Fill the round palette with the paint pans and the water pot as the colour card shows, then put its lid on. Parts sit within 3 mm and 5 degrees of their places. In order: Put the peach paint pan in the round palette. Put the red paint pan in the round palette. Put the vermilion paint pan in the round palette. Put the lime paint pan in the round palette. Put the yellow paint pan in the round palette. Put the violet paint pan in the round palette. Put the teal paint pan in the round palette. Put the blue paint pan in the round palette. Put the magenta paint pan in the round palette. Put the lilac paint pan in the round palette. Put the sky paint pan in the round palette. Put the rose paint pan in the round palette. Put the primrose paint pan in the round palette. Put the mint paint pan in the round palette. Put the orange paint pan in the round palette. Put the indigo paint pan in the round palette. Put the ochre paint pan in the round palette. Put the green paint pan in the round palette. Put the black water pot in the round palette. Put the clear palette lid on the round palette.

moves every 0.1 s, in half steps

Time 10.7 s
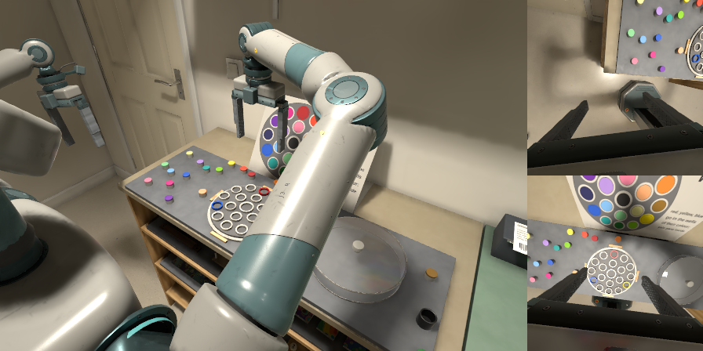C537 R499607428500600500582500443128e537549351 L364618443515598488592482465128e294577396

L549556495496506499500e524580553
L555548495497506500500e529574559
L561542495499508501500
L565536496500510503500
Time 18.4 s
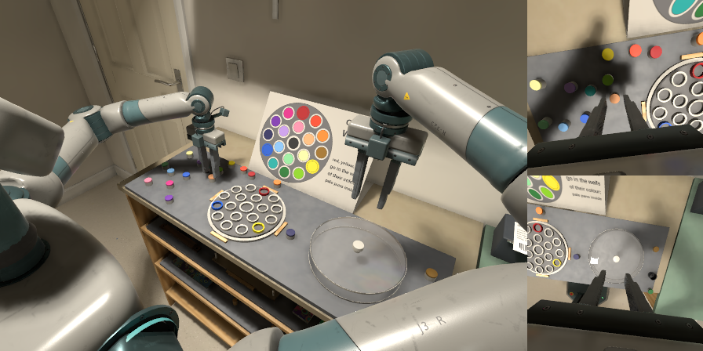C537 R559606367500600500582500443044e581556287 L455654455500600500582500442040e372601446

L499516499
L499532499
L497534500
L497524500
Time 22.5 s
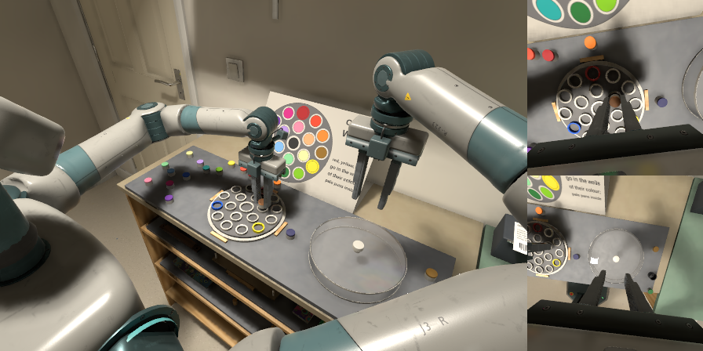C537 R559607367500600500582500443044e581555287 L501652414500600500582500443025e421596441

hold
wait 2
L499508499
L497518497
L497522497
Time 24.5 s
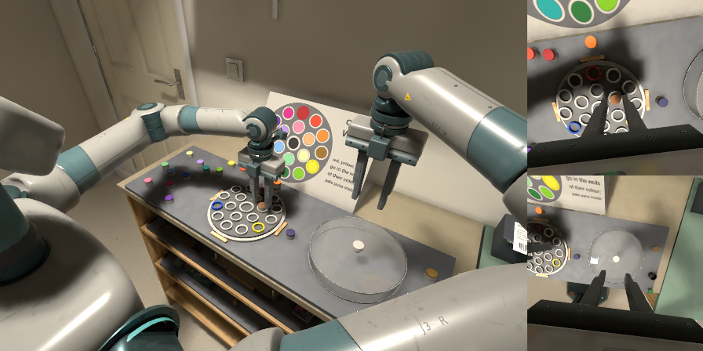C537 R559607367500600500582500443044e581555287 L500651414500600500583500444035e420597441

L484470557500474500500
L479484582500468500500
L472492604500464500500
L469496618501464499500
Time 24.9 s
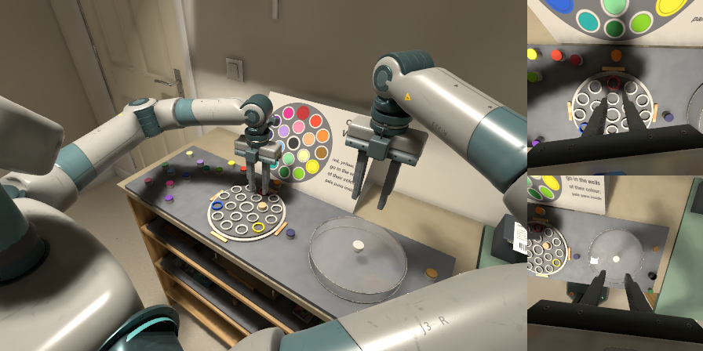C537 R559607367500600500582500443044e581555287 L497648428500600500591500460035e415594442

L468500622501462499500
L467506624501464499500
L468512617501464499500
L472520604503464500500
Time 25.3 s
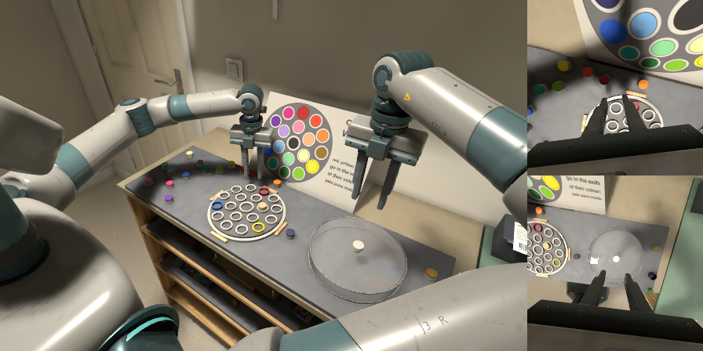C537 R559607367500600500582500443044e581555287 L492650448500600499598500480035e408594444

L477522584503468500500
L484524560
L489518537
L493510516500498500500
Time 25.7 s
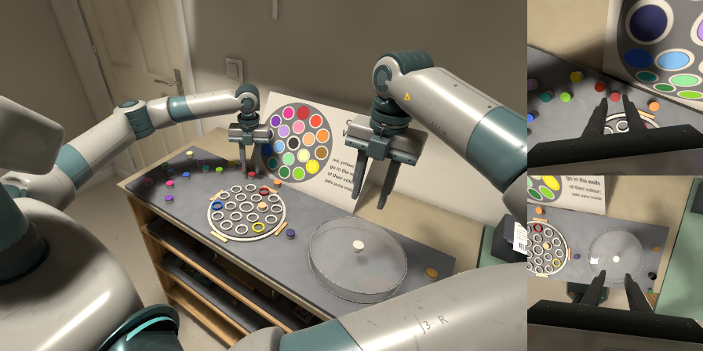C537 R559607367500600500582500443044e581555287 L490654458500600500600500491035e406596445

hold
L497498500
Le506492500
hold
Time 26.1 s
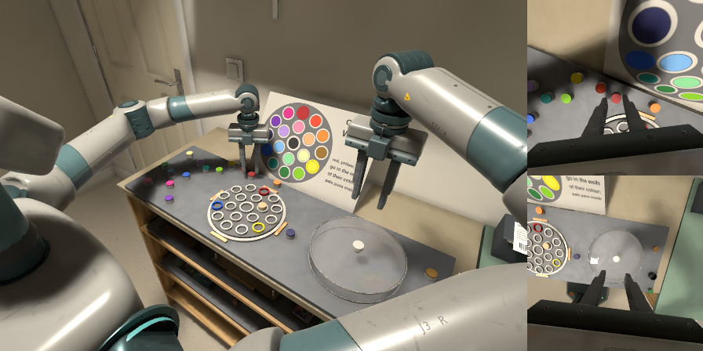C537 R559607367500600500582500443044e581555287 L489654459500600500600500491035e406596445

hold
hold
L501516499
L503532500
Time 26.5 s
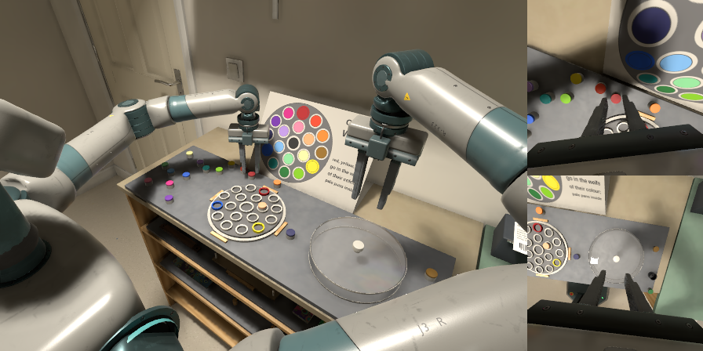C537 R559606367500600500582500443044e581556287 L490655459500600500600500491035e406596445

L503536500
L500524500
hold
hold
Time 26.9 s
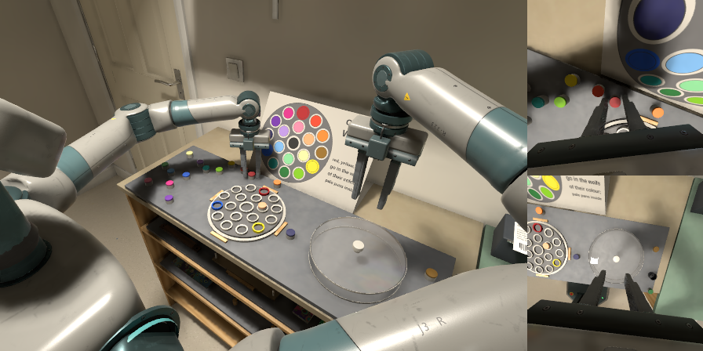C537 R559607367500600500582500443044e581556287 L490659459500600500600500491035e406598445

hold
L499498499500500500465
hold
hold
hold
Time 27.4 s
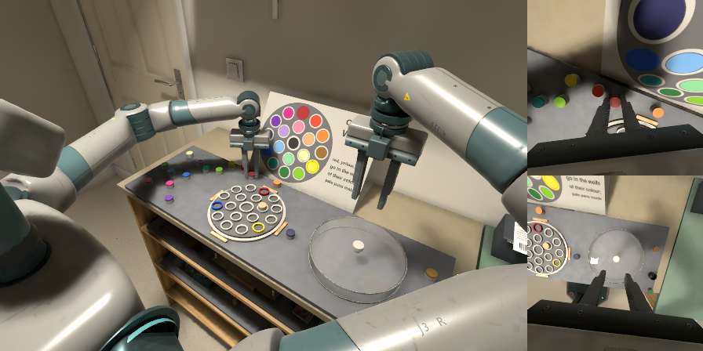C537 R559607367500600500582500443044e581556287 L490659459500600500600500491025e406598445

L499494499
L499478499
L499460496501502499500
L504442484501512499500
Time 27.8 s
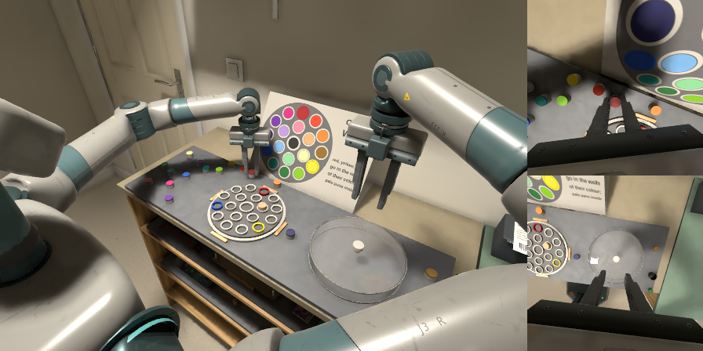C537 R559607367500600500582500443044e581556287 L490655459500600500600500491025e406597445

L511436469500526500500
L522446446500536500500
L531464430500542500500
L535484417500544500500
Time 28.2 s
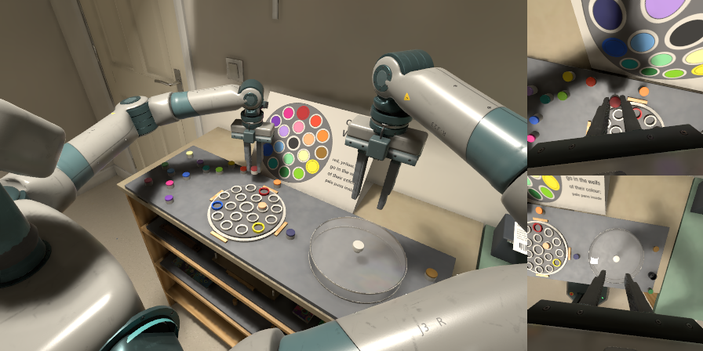C537 R559607367500600500582500443044e581556287 L494647450500600501596500471025e409593444

L535496415499546501500
L534508419499548501500e542500488
L529518430500544500500e534508491
L522522446500532500500
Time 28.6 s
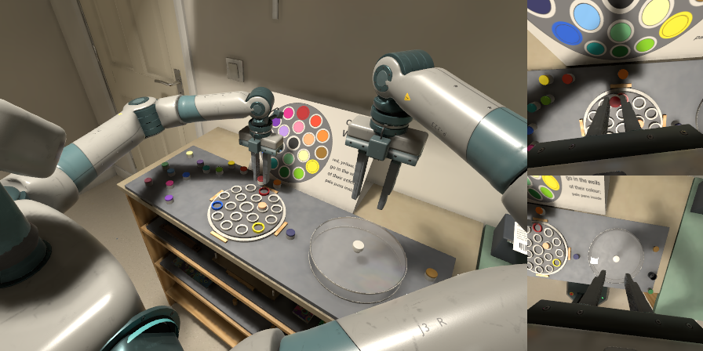C537 R559607367500600500582500443044e581556287 L500649438500600501585501447025e415593442

L514522463
L505514480
L501506490499502499500
hold
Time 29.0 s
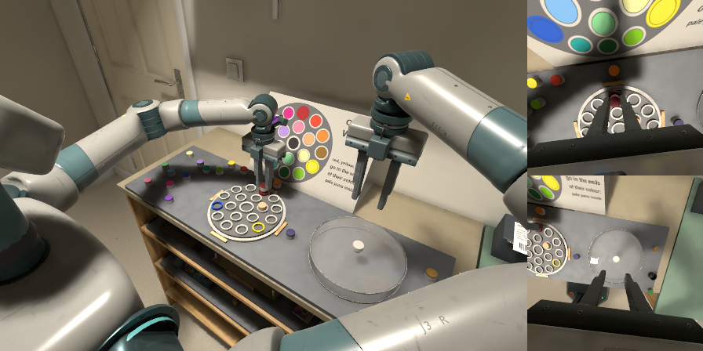C537 R559607367500600500582500443044e581555287 L502652434500600500582500443025e417595442

hold
L497498500
hold
L497504500
L497514500
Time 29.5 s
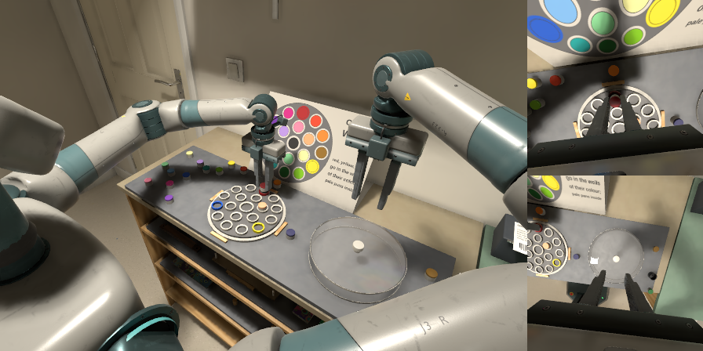C537 R559607367500600500582500443044e581555287 L502652434500600500582500443025e417595442

L497520500
L499520501
L499512501
hold
